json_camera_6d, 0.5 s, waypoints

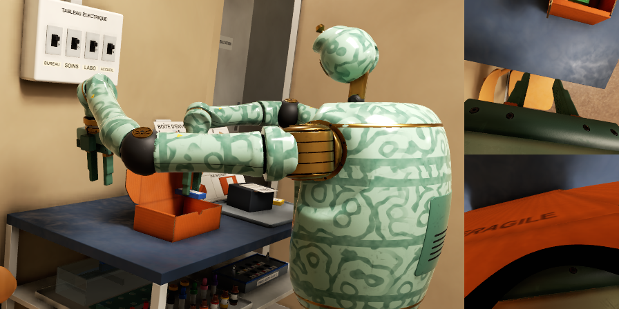R -119 102 1570, -11 98 14, 53 -6 85, 35. L -320 57 1325, -3 96 27, 82 18 -54, 40. Base. Camera 1317, 12 -98 -14
{"right": {"position": [-0.119, 0.102, 1.570], "rotation": [-0.840, -0.168, 0.515, 0.530, -0.059, 0.846], "gripper": 0.035}, "left": {"position": [-0.320, 0.057, 1.325], "rotation": [0.569, -0.210, 0.795, 0.822, 0.178, -0.541], "gripper": 0.040}, "base": [0.000, 0.000, 0.000]}

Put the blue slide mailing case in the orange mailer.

{"right": {"position": [-0.128, 0.182, 1.581], "rotation": [-0.840, -0.167, 0.516, 0.531, -0.059, 0.845], "gripper": 0.027}, "left": {"position": [-0.320, 0.057, 1.326], "rotation": [0.569, -0.210, 0.795, 0.822, 0.178, -0.541], "gripper": 0.040}, "base": [0.000, 0.000, 0.000]}
